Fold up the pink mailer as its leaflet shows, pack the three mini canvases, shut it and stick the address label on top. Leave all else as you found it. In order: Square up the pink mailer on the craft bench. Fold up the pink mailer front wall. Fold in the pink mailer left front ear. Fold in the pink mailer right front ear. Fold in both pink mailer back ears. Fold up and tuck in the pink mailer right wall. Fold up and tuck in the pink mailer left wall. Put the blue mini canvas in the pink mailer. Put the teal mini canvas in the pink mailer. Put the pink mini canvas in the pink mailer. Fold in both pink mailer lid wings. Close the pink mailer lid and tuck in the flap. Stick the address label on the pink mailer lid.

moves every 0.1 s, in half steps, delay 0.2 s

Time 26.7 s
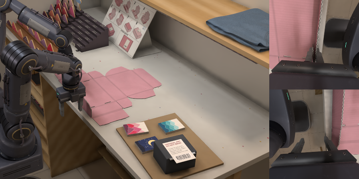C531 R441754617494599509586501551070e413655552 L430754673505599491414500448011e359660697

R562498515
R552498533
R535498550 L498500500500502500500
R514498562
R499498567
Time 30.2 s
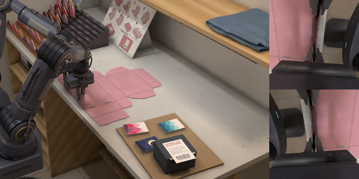C531 R445754646494599509586500551012e435660573 L430754673505599491414500449011e359660697

R498500500500500500497
hold
hold
R498500500500498500497
hold
hold
hold
R498500500500500500525 L498498500500500500525
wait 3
R500498498
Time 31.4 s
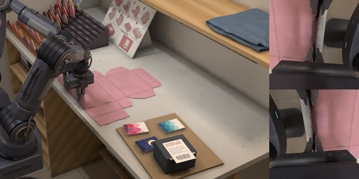C531 R445754646495599509586500551017e435660573 L430754673505599491414500448011e359660697

hold
R505498495500500500527 L499498506500500500527
R519498488 L498498522
R532498474500500500522 L492500541500500500522
R535500458 L477500551
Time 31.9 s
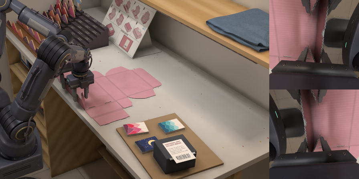C531 R446754646495599509586500551058e435660572 L430754674505599491414500449057e359660697

R532500441 L464500556
R530498431 L454498558
R538496432500502500472 L460496567500496500472
R561492453498512500500 L484490576500488500500
R570488478498526500460 L512488574502476502460
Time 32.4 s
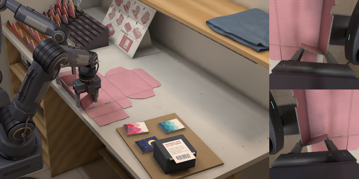C531 R455754633495599509586500551072e431659562 L422754688505599491414500448072e349659698

R565490493498540502460 L522490562501460504460
R550492496496550501460 L521492545501448504460
R543494499496556501467 L521494537501444504500
R542496503496556499472 L523496535502444502500
R542496504496556499500 L523498535502444502500
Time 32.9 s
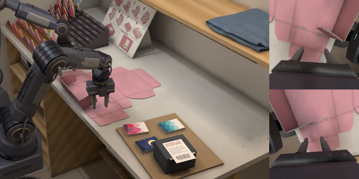C531 R470752628496600508596502527035e433660563 L425752703505600492431498428072e351660700

R541498508496556501489 L526498534501446504460
R541498510496556501500 L529498530501446504460
R540502512496556501500 L530500531501444504461
R538502514496554499500 L531502529503444505500
R540504514496554499500 L531504529504446503500
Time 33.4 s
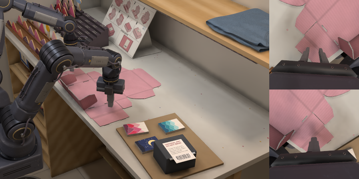C531 R482751630499600505596503472000e439662570 L433751713504600496479497402028e360662701

R540504516496556499500 L533506527502444502500
R538508516496554501500 L532506525501446504500
R538510516496554501500 L532510525501446504500
R540514516498550502500 L534514525502450502500
R541520521498538500500 L537520528502462502500
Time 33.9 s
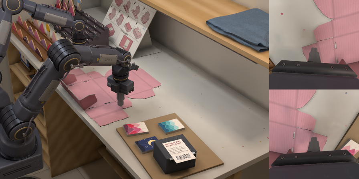C531 R492753634500600501571501429000e444666580 L441753720501600499529499404000e371666702

R539522520498524500500 L536522526500476500500
R522514513 L522514515500488500500
R505502503
R498496498500500498500
R498498498
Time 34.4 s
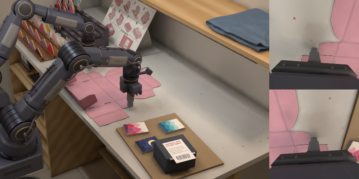C531 R501757638499600500552500414000e449671586 L449758726500600500552500414000e379671703

hold
hold
R496514497 L497514495
R495526495502500500500 L496528491
R492524498 L498524487
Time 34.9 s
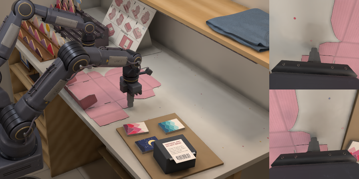C531 R501757638500600500552500414000e449671586 L449757725500600500552500414000e379671703

R491508506 L502506488
R489500512 L507500487
R491498513 L507498487
R494488509 L504488489
R494476507500500500500 L504476491500502500500
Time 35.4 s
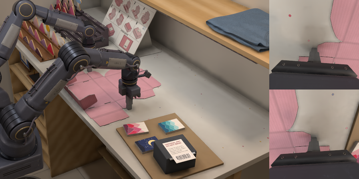C531 R499761639500600500551500414000e449671587 L449761723500600500552500414000e380671702

R492462511496500497500 L504464489504502501500
R489458514493500494500 L507460485509502504500
R486458518491500492500 L510458482511500506500
R486464518493500494500 L510462480509500506500
R494472507504500503500 L502472492496500497500
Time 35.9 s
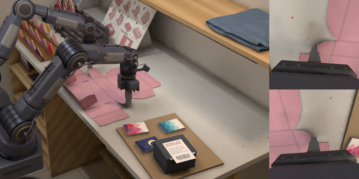C531 R499753640504600494551493414000e446669589 L450753721496600507551508414000e380669698

R500486492514500509513 L494486507484502489500
R480504478514500509500 L489502514480500488500
R454518474507500504522 L490516510486500491500
R442528494 L493524507489500494500
R447530518500500500520 L494524507491500494500
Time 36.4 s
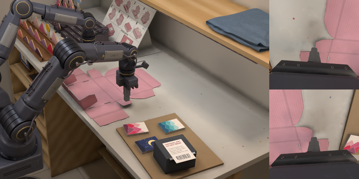C531 R494752638500600500551500414006e444666583 L450751722502600498551497414000e377669701

R460536527 L494524509491500494500
R473536521 L494524507491500494500
R485528511 L494524507491500494500
R493516505 L495522503491500494500
R498508500 L501514494489500494500
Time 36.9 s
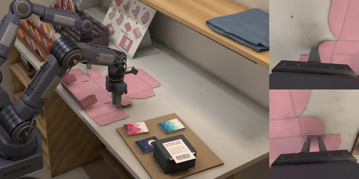C531 R485760642500600500551500414026e443666586 L449757724506599490551488415000e376671705

L510504482487500493500
L510490482480500488500
L507478485473500482500
L507470485469500481500
L510468480475500485500
